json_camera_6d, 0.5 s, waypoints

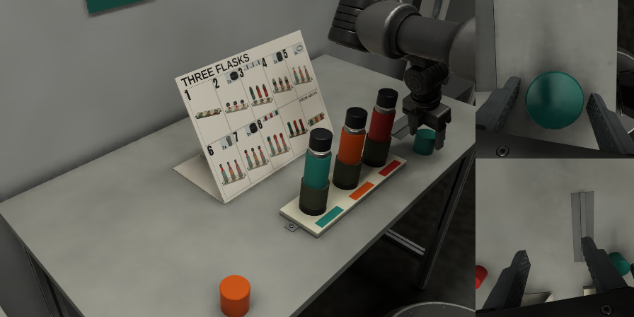R 510 -391 1261, 0 81 58, 79 36 -50, 56. L 495 -56 1189, 29 66 69, 52 50 -70, 72. Base. Camera 687, 0 -81 -58
{"right": {"position": [0.510, -0.391, 1.261], "rotation": [0.614, -0.461, 0.641, 0.790, 0.356, -0.500], "gripper": 0.056}, "left": {"position": [0.495, -0.056, 1.189], "rotation": [0.802, -0.564, 0.200, 0.521, 0.495, -0.695], "gripper": 0.072}, "base": [0.000, 0.000, 0.000]}

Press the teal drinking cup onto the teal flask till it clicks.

{"right": {"position": [0.511, -0.391, 1.262], "rotation": [0.616, -0.460, 0.639, 0.788, 0.365, -0.497], "gripper": 0.056}, "left": {"position": [0.495, -0.050, 1.192], "rotation": [0.804, -0.561, 0.199, 0.520, 0.498, -0.695], "gripper": 0.041}, "base": [0.000, 0.000, 0.000]}
